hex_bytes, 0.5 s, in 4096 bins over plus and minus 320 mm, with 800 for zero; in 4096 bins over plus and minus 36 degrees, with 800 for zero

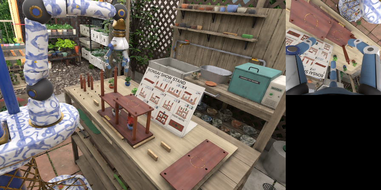R -100 282 849, 1 100 -2, -66 2 75, 90, tips 0 -58 147, 44 25 146, -44 25 147. Base. Camera 640, 4 46 89, 100 -8 0

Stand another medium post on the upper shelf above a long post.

7F8B7E7B38037EA79EA3D8008658007A37C88008657C9801800800800
